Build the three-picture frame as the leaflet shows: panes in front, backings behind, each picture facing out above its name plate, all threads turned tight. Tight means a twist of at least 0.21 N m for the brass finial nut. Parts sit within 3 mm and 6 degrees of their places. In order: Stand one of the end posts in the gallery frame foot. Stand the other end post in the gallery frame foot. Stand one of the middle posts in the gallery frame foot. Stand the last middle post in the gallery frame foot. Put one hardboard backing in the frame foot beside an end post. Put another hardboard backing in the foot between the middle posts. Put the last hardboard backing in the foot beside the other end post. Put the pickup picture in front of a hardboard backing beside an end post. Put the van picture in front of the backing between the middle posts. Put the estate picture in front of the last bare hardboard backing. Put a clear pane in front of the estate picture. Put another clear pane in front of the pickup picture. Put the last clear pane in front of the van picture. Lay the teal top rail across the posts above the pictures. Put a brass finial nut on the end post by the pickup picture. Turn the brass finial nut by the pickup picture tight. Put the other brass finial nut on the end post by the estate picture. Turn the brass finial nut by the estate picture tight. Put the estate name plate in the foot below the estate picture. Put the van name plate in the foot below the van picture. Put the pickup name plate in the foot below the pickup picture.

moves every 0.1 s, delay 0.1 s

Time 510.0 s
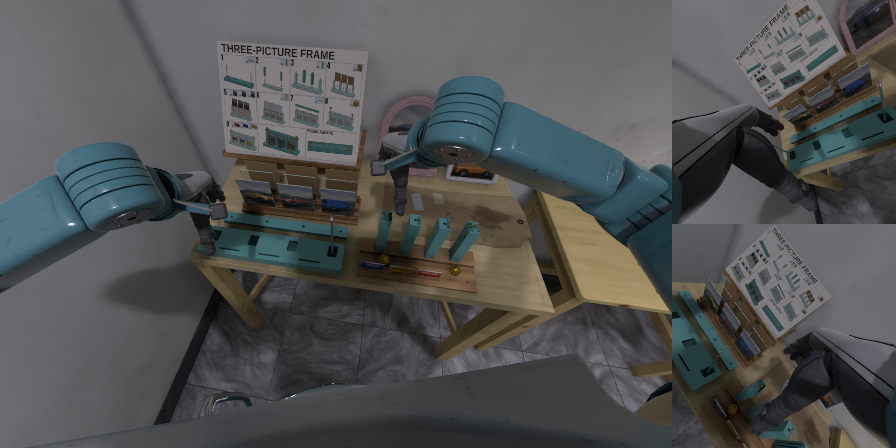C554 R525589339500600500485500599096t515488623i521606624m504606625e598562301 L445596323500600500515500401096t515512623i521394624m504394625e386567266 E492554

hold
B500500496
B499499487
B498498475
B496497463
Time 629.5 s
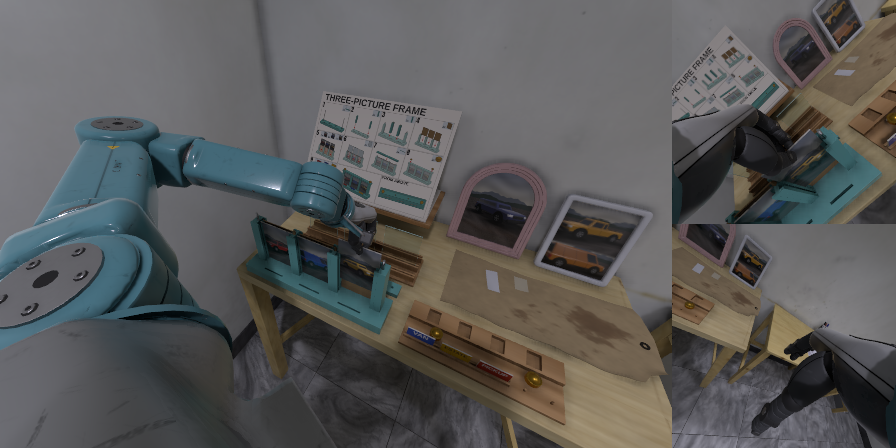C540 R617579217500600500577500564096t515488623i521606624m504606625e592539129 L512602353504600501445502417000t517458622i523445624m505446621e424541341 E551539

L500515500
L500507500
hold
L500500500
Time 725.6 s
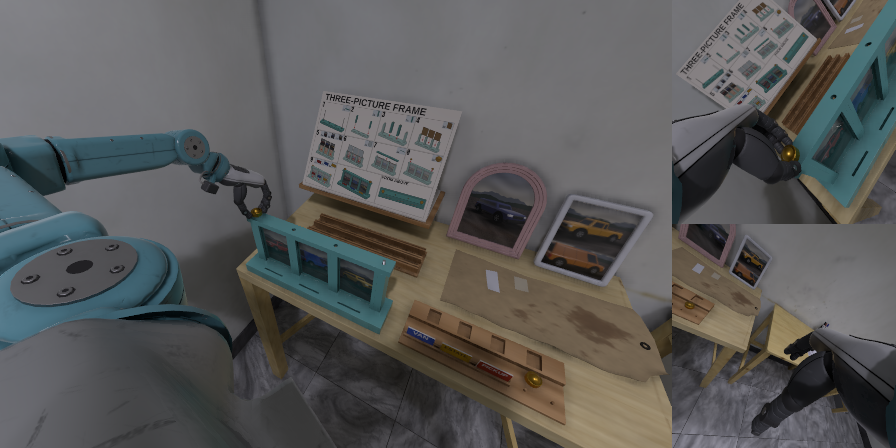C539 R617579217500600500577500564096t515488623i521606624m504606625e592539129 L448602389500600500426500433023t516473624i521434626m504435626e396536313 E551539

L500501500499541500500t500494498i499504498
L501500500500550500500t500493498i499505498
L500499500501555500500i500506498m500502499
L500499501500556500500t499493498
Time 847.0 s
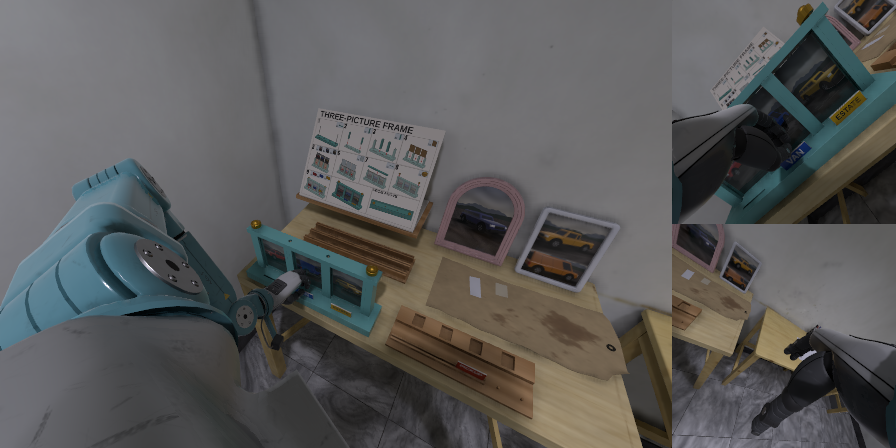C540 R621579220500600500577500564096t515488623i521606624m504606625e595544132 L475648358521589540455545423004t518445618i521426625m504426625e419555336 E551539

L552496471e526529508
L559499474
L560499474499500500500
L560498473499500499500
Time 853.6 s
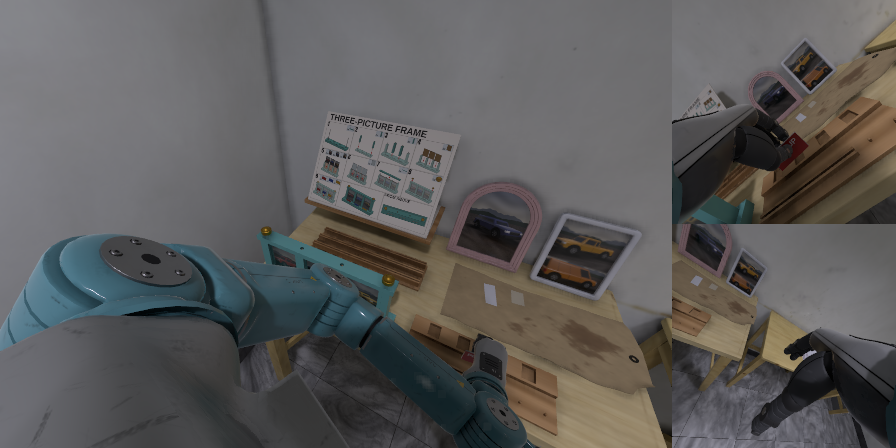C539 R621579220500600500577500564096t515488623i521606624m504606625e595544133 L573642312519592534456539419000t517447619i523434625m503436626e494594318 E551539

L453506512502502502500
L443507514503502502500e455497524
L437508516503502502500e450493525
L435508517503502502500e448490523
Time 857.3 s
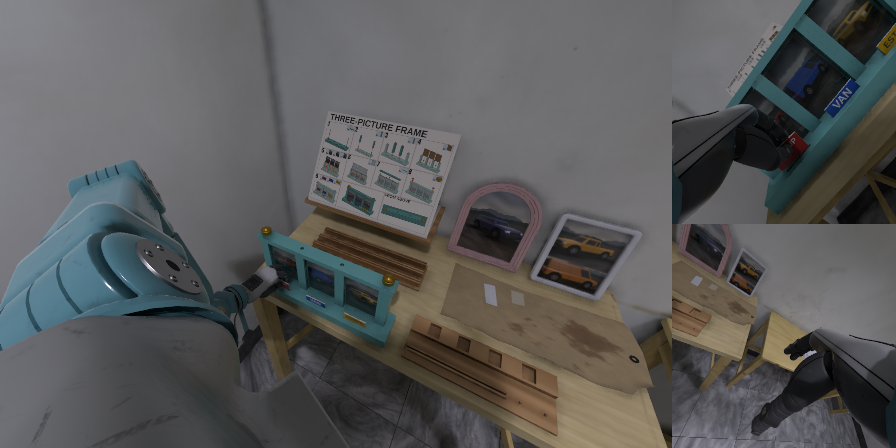C539 R621579220500600500577500564096t515488623i521606624m504606625e595544132 L459652369518584551448552433000t518447619i523434625m503436626e418556335 E551539

L499500498
L499501498
hold
L500502501
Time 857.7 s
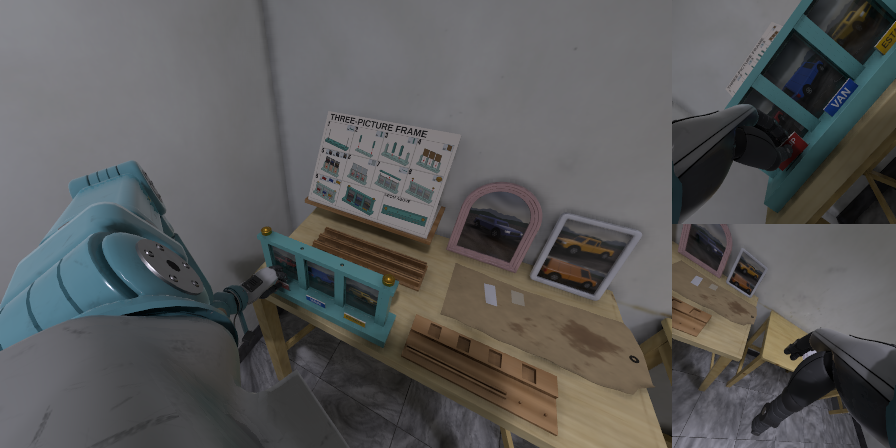C539 R621579220500600500577500564096t515488623i521606624m504606625e595544132 L459652368518584551448552433000t518447619i523434625m503436626e419556335 E551539

hold
L501501500
hold
L500500500
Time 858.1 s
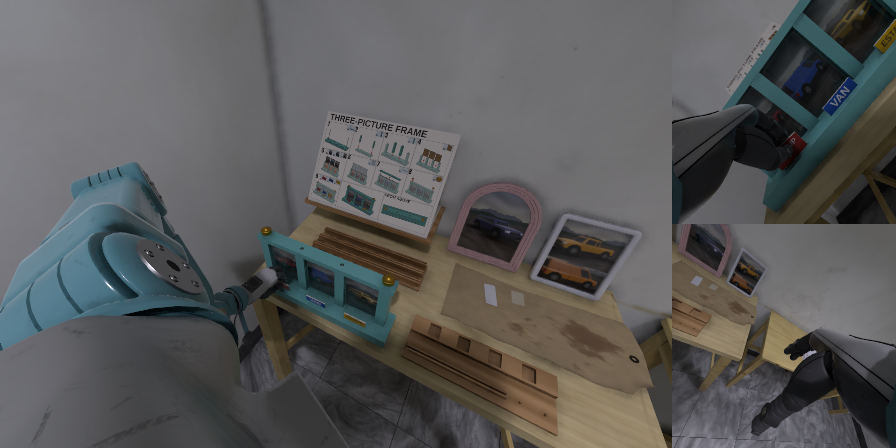C540 R621579220500600500577500564096t515488623i521606624m504606625e595544132 L459653368518584551448552433000t518447619i523434625m503436626e419557335 E551539

hold
L500498500
L500495500501500501500
L500494500502501503500
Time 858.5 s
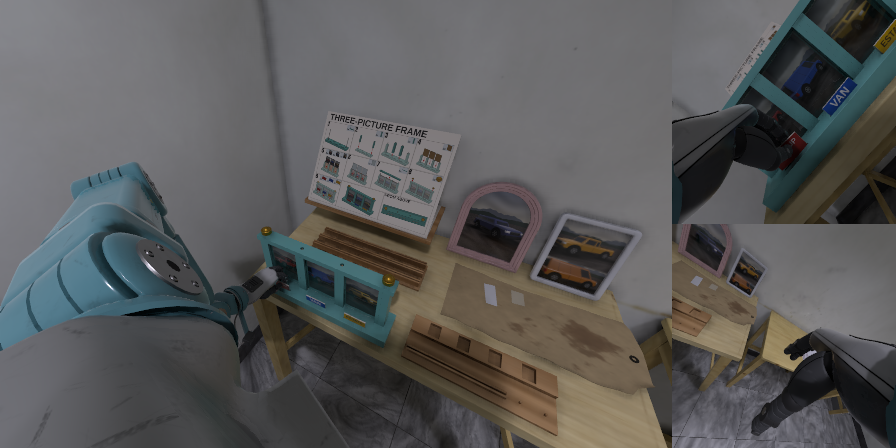C540 R621579220500600500577500564096t515488623i521606624m504606625e595544132 L459652368518584551448552433000t518447619i523434625m503436626e419557335 E551539

L501495500503502506500
L501498500503502506500
L501499500
hold
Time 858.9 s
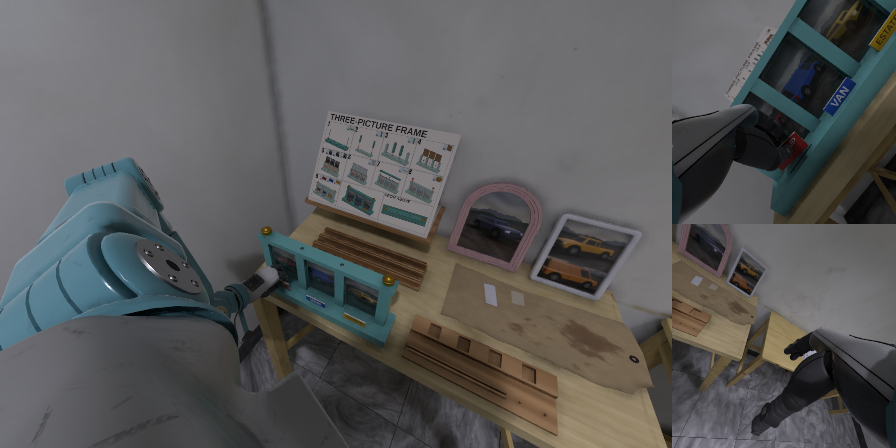C539 R621579220500600500577500564096t515488623i521606624m504606625e595544132 L459651368514583554443551436000t518447619i523434625m503436626e418555335 E551539

hold
hold
L499501500497499498500
L499503501495499496500
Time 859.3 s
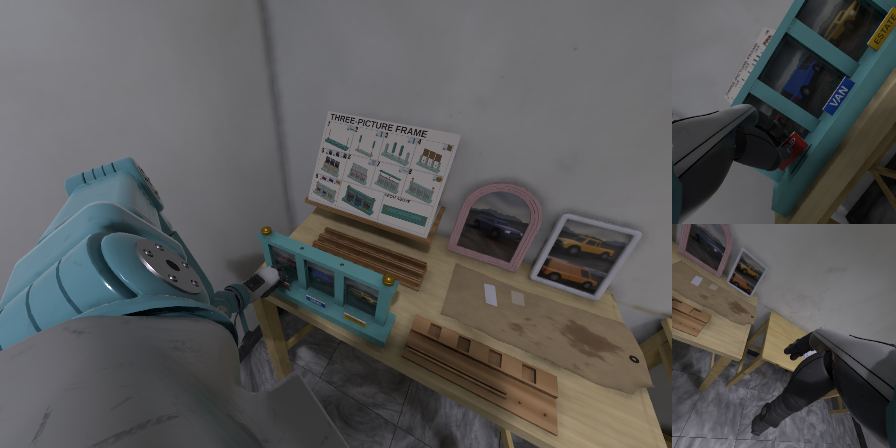C539 R621579220500600500577500564096t515488623i521606624m504606625e595544132 L459651368514583554443551436000t518447619i523434625m503436626e418555335 E551539

L499503501496499496500
L500503500
L500502499
L499501498
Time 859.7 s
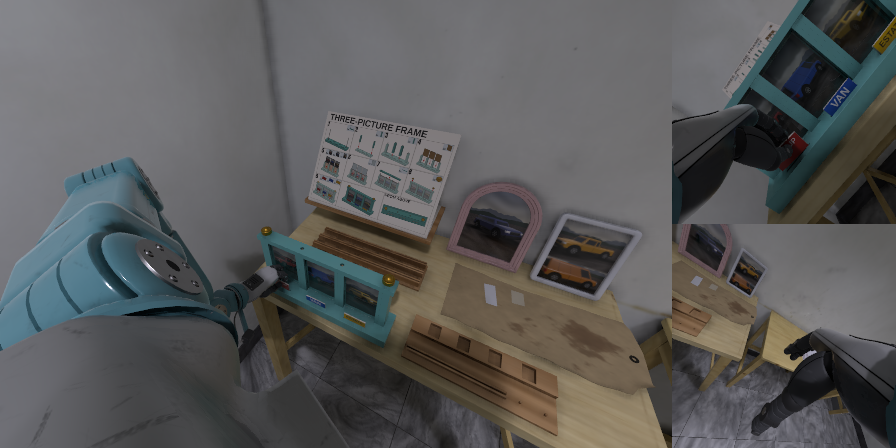C539 R621579220500600500577500564096t515488623i521606624m504606625e595544132 L459652368517585550445550433000t518447619i523434625m503436626e418555335 E551539

L498500498
L499501498
hold
L501502501
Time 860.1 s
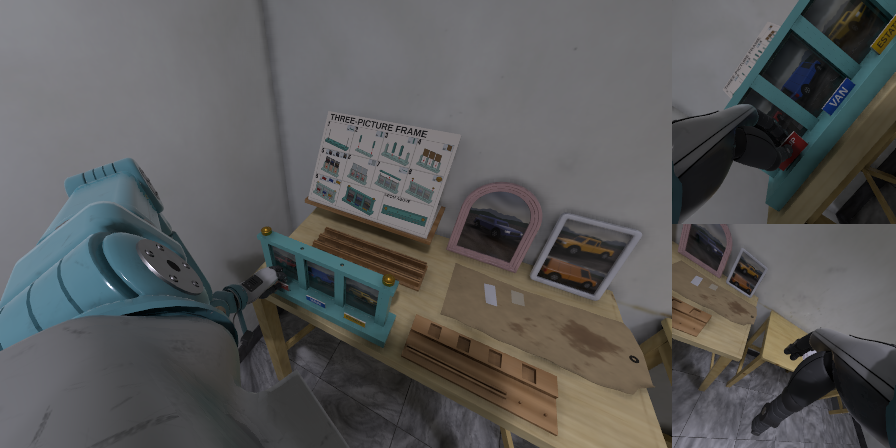C539 R621579220500600500577500564096t515488623i521606624m504606625e595544132 L458652368517585550446550433000t518447619i523434625m503436626e418555335 E551539

L501502501
hold
L500501500
hold
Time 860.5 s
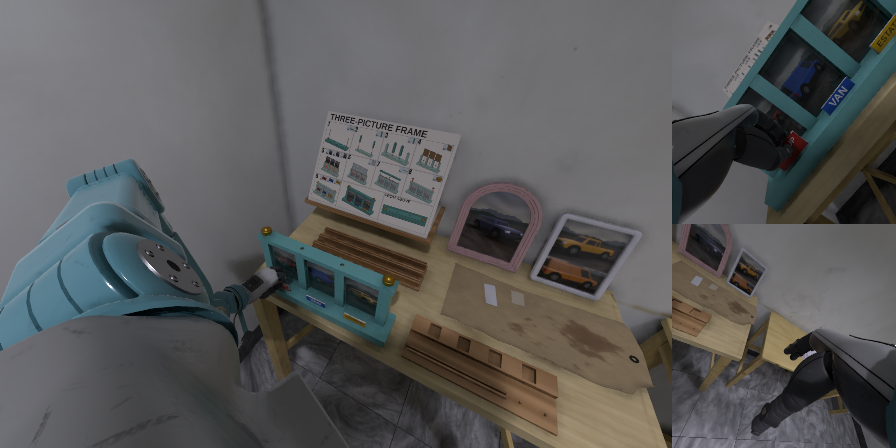C539 R621579220500600500577500564096t515488623i521606624m504606625e595544132 L459652368517585550446550433000t518447619i523434625m503436626e418555335 E551539

hold
L501497500500501502500
L501494501501501503500
L501494502502501506500
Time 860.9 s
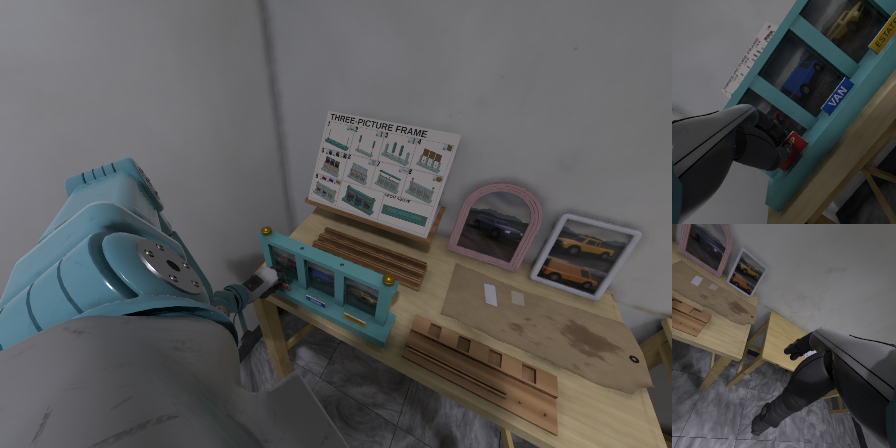C540 R621579220500600500577500564096t515488623i521606624m504606625e595544132 L459652368515585550444549433000t518447619i523434625m503436626e418555335 E551539

L502495502502501507500
L501497501501501505500
hold
hold
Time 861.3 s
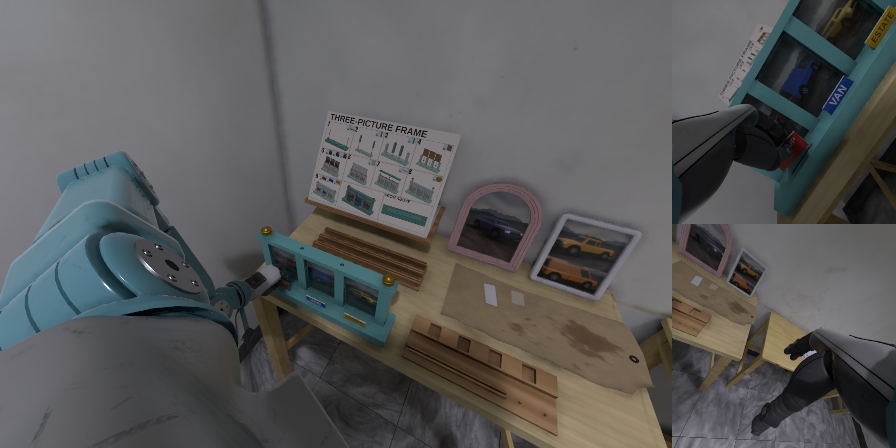C539 R621579220500600500577500564096t515488623i521606624m504606625e595544132 L459650369510585551440546435000t518447619i523434625m503436626e417553335 E551539

hold
L500503501500499498500
L500505502499499495500
L500505501499499496500
L500503500
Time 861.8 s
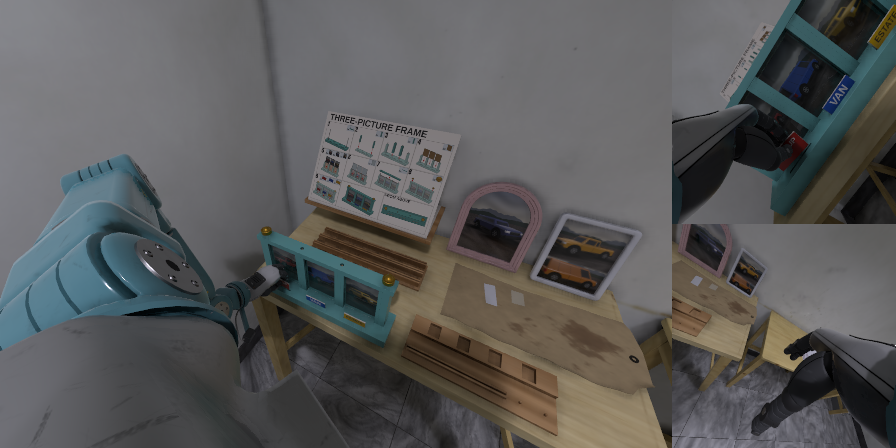C539 R621579220500600500577500564096t515488623i521606624m504606625e595544132 L459651369513585551442548434000t518447619i523434625m503436626e418554335 E551539

L500502499
L499501498
hold
L499500498
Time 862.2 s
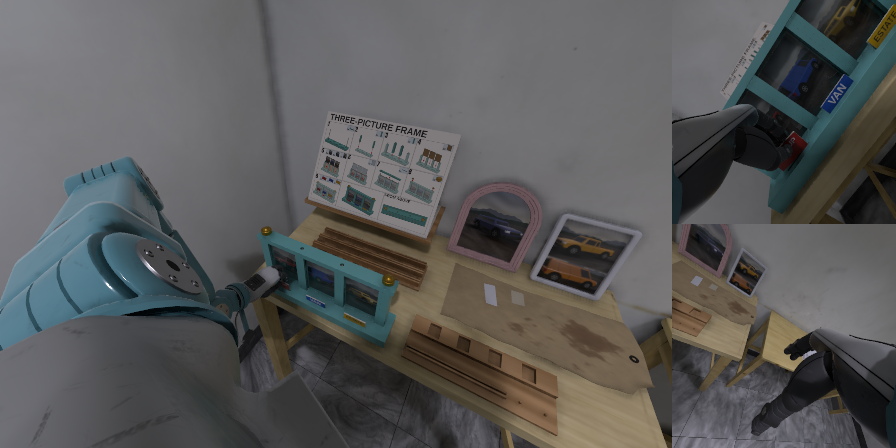C539 R621579220500600500577500564096t515488623i521606624m504606625e595544132 L459652369513585551443548434000t518447619i523434625m503436626e418555335 E551539

L500501499
L501502500
L501502501
hold
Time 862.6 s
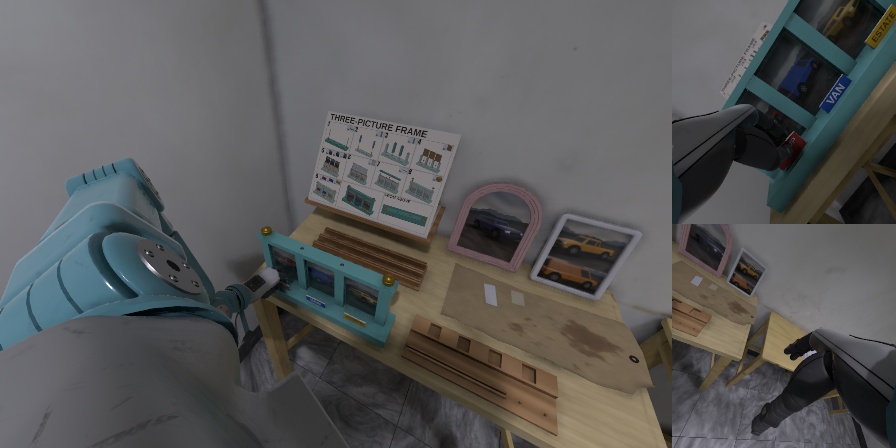C539 R621579220500600500577500564096t515488623i521606624m504606625e595544132 L459652368513585551443548434000t518447619i523434625m503436626e418555335 E551539

hold
L501500501499503500500
L503500501499505500500
L502500501499505499500
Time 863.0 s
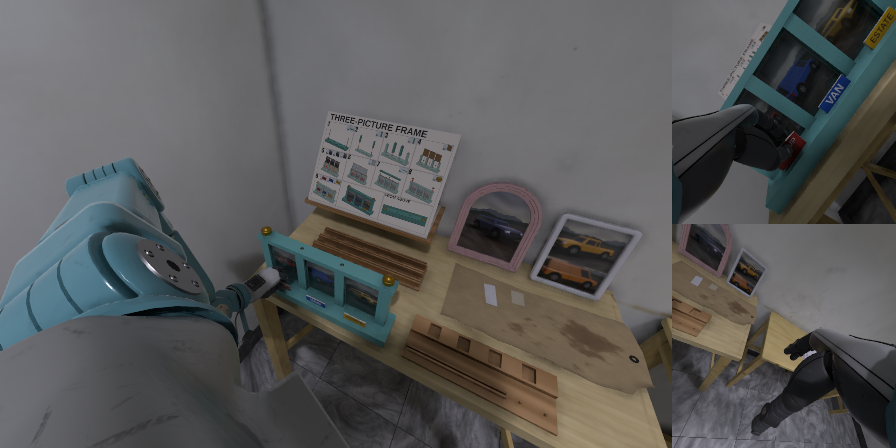C539 R621579220500600500577500564096t515488623i521606624m504606625e595544132 L459653369514586550441548435000t518447619i523434625m503436626e418555335 E551539

L500501500498502498500
L500501499498498498500
L501501498499493499500
L501501497500490499500
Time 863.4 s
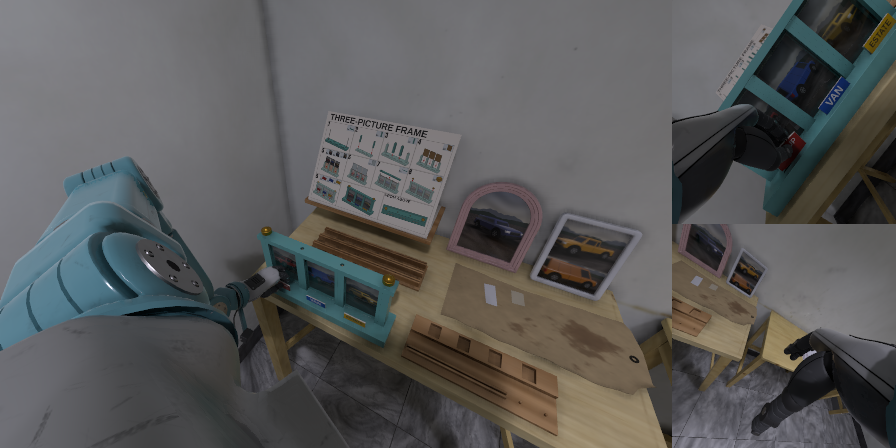C539 R621579220500600500577500564096t515488623i521606624m504606625e595544132 L460653369516586548442548434000t518447619i523434625m503436626e418555335 E551539

L501502497499491499500
L500502500499499498500
L499503502498506497500
L497503503496506496500
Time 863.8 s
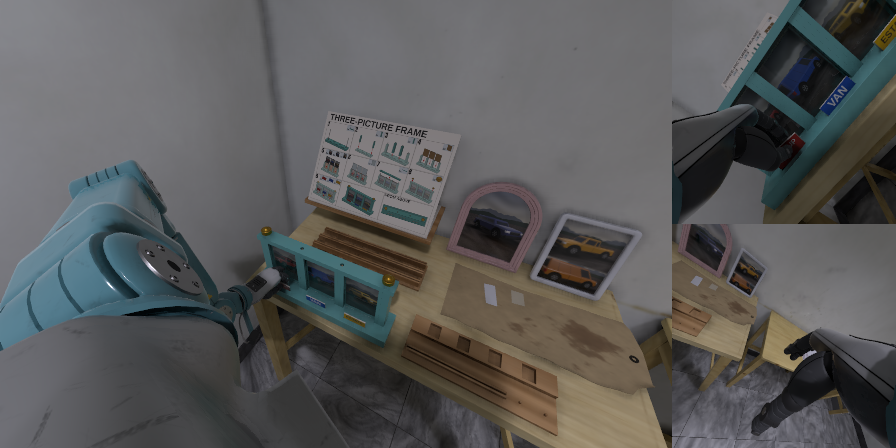C539 R621579220500600500577500564096t515488623i521606624m504606625e595544132 L460653368515586548448548430000t517447619i523434625m503436626e419556335 E551539

L497504503494503496500
L498505502494501497500
L499505502495500499500
L499504501497500500500
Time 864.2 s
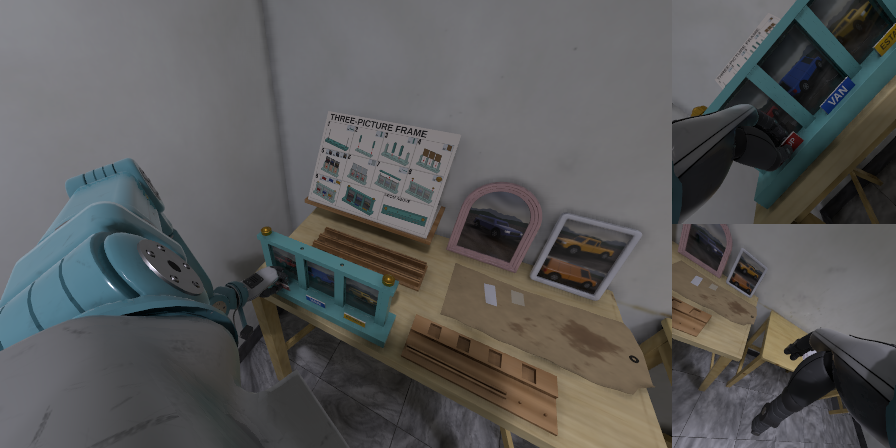C539 R621579220500600500577500564096t515488623i521606624m504606625e595544132 L459655369521589541447546429000t517447619i523434625m503436626e418555335 E551539

hold
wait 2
Lt501498499i500497500m500497500
hold
Lt501497499i499497500
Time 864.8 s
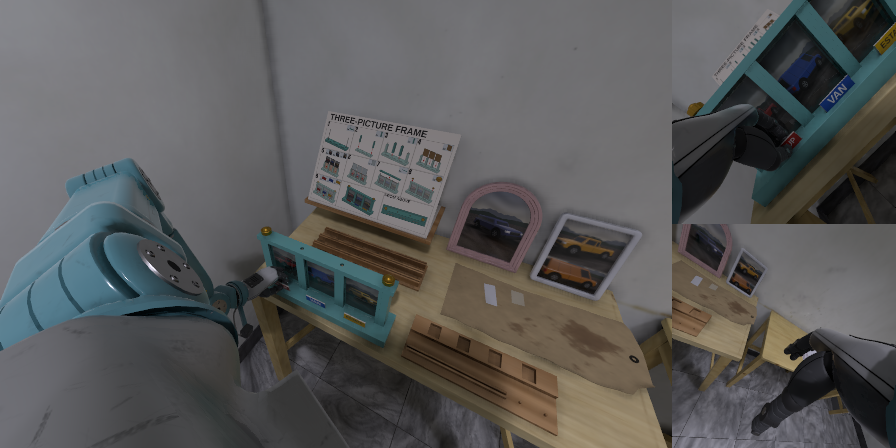C539 R621579220500600500577500564096t515488623i521606624m504606625e595544132 L459656369521589539447544428000t518446619i523432626m503434626e418555335 E551539

Li499497500m501497500
Lm501497499
Lt500500499i500497499
Lt499501500i501498500m499496500
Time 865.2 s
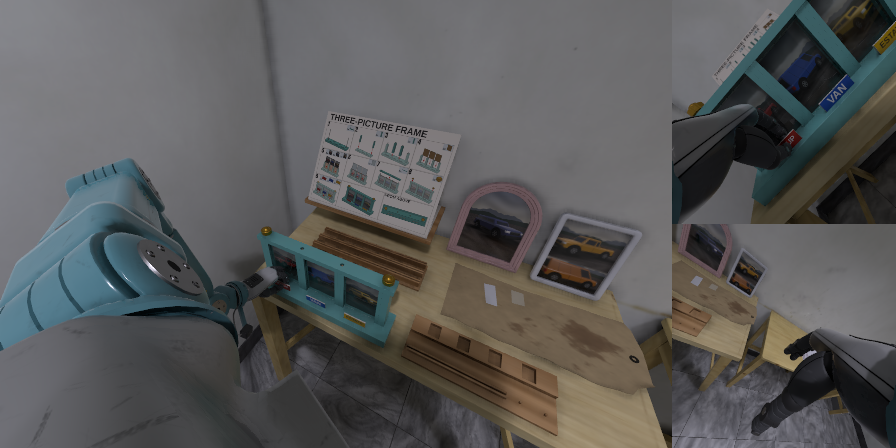C539 R621579220500600500577500564096t515488623i521606624m504606625e595544132 L459656369521589539447544428000t518444618i522428626m504430625e418555335 E551539

Li501499500
hold
Li499500500m501499500
Lm501499500
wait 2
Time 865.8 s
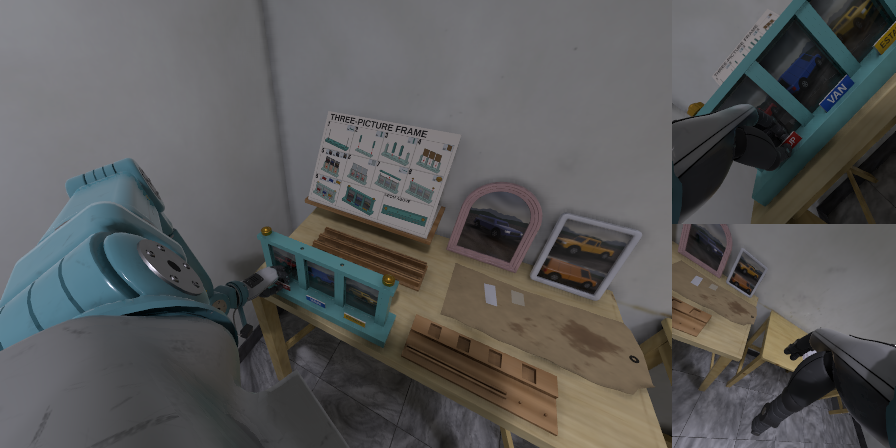C539 R621579220500600500577500564096t515488623i521606624m504606625e595544132 L459656369521589539447544428004t517445618i522426625m504426626e418555335 E551539

L500499499
L499498498
L499491498500498500500
L499484498500496500500
L495477491500494500500
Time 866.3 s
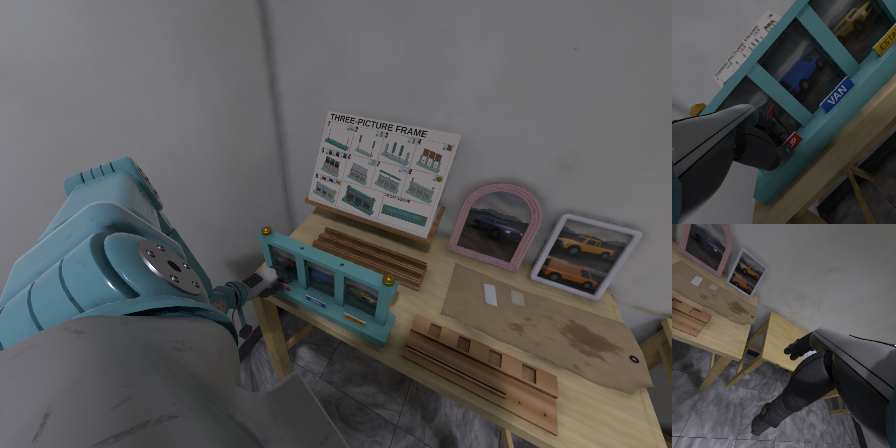C540 R621579220500600500577500564096t515488623i521606624m504606625e595544132 L458655368521589540448544427004t517445618i522426625m504426626e417554335 E551539

L490473481500492499500
L484470470503490497500
L481469465505490494500
L483472469506491494500
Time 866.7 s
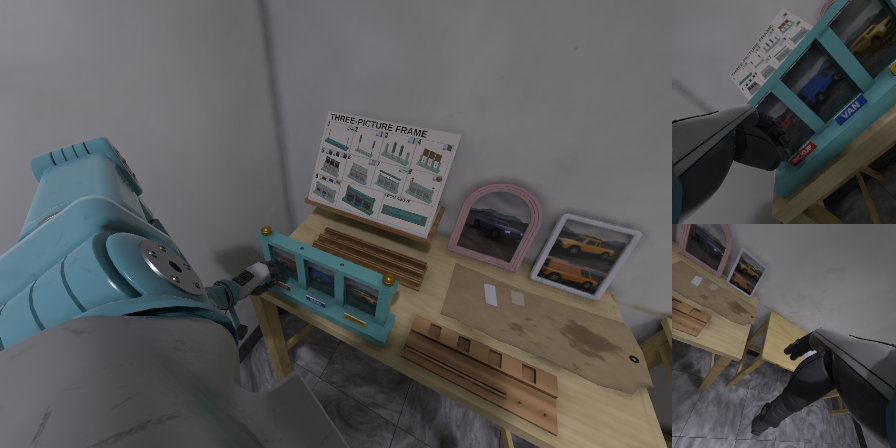C539 R621579220500600500577500564096t515488623i521606624m504606625e595544132 L455644361518589543457546423004t517445618i522426625m504426626e414546333 E551539

L487478476505492494500
L491484483504494496500
L494489488503496497500
L497495494
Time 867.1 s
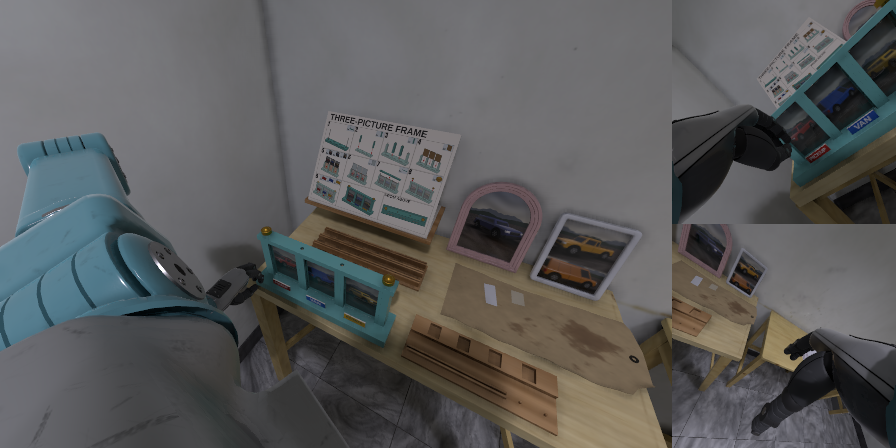C539 R621579220500600500577500564096t515488623i521606624m504606625e595544132 L449633351519584551470554422004t517445618i522426625m504426626e412544332 E551539

L499499498501500499500
hold
L500500500
hold
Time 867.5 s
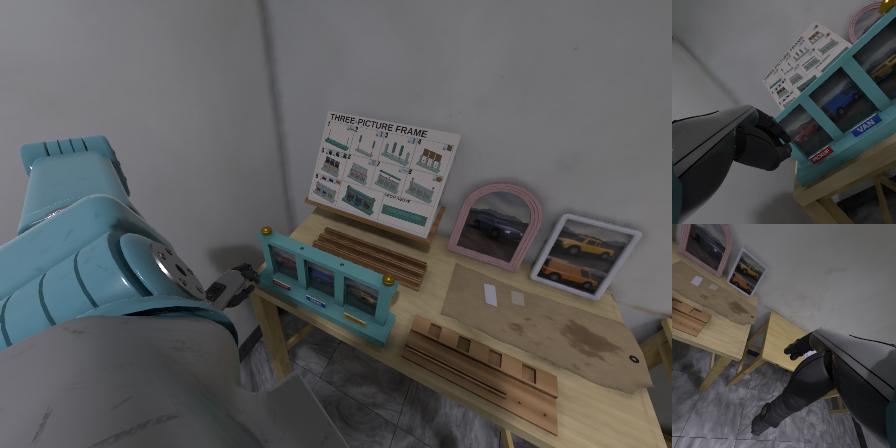C540 R621579220500600500577500564096t515488623i521606624m504606625e595544132 L448632349519583553472556422004t517445618i522426625m504426626e412544332 E551539

Lt498529506i500503500m500503500
Lt498536506i500498500m500498500
Lt499533505i500492500m500492500
Lt499527501i500485500m500488500
Lt500523500i499483500m501487500
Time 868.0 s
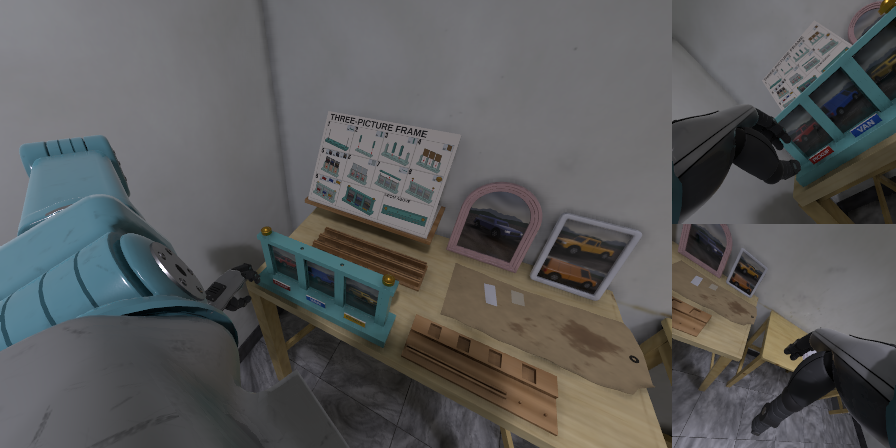C539 R621579220500600500577500564096t515488623i521606624m504606625e595544132 L448632349519583553472556422036t516476624i522425625m504424626e412544332 E551539

Lt500521500i499482500m501485500
Lt500520499i500482499m500483500
Lt500515499i500487499m500483500
Lt500510498m500488499
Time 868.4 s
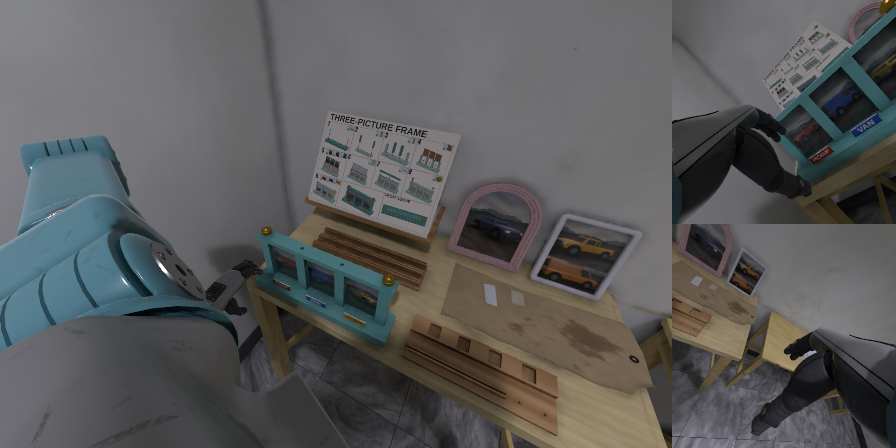C539 R621579220500600500577500564096t515488623i521606624m504606625e595544132 L448632349519583553472556422083t515502625i521402626m504406626e412544332 E551539

Li500497499
hold
Li500499500m500499500
Lt501500500
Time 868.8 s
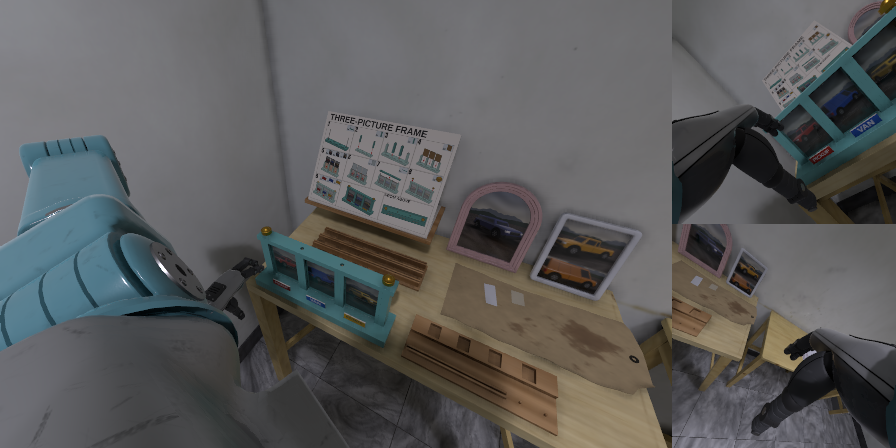C539 R621579220500600500577500564096t515488623i521606624m504606625e595544132 L448632349519583553472556422096t515512623i521394624m504394625e412544332 E551539

Lt500500501
hold
Lt499500500
hold
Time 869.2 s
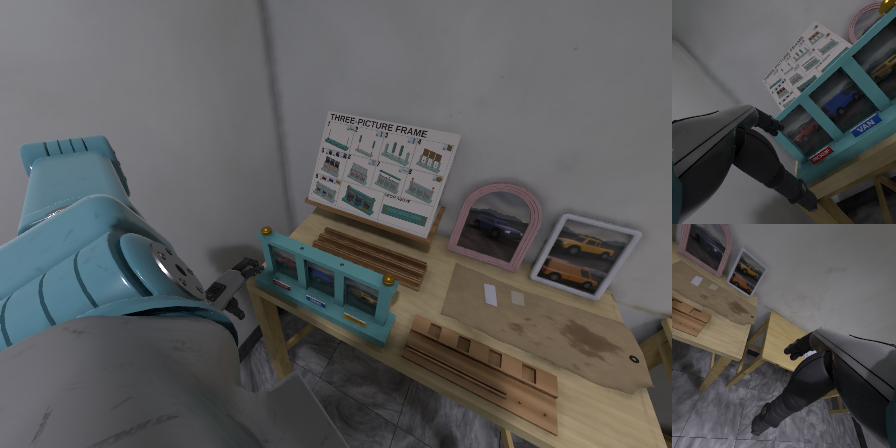C539 R621579220500600500577500564096t515488623i521606624m504606625e595544132 L448632349519583553472556422096t516513623i521395625m504394625e412544332 E551539

hold
hold
hold
hold
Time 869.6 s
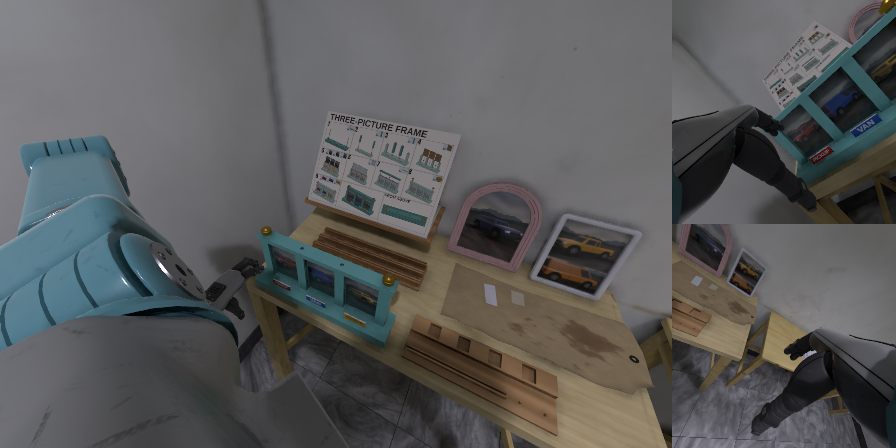C539 R621579220500600500577500564096t515488623i521606624m504606625e595544132 L448632349519583553472556422096t515512623i521395625m504394625e412544332 E551539

hold
hold
hold
hold
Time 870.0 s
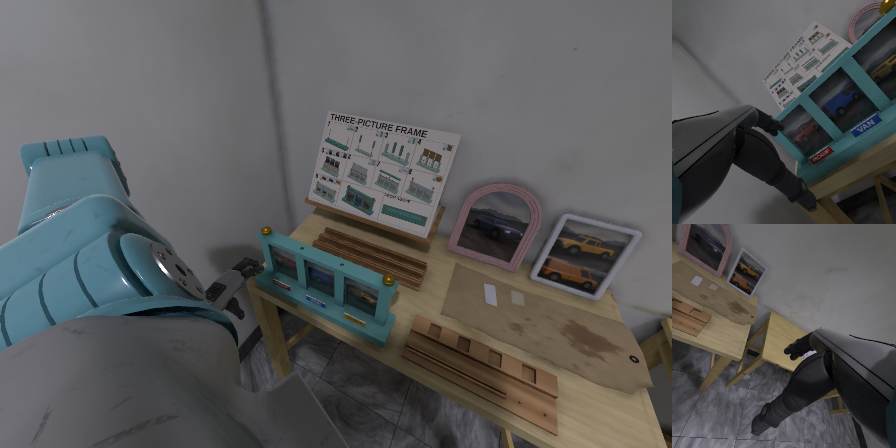C539 R621579220500600500577500564096t515488623i521606624m504606625e595544132 L448632349519583553472556422096t515512623i521395625m504394625e412544332 E551539

done
